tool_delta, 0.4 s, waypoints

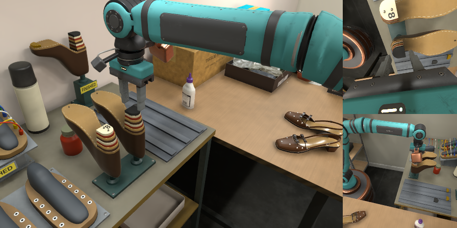R -90 393 617, 0 100 0, -80 0 61, 48. Base. Camera 622, 2 57 82, 100 -3 0

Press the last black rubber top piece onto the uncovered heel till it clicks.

R427569498500500501500 B500500500
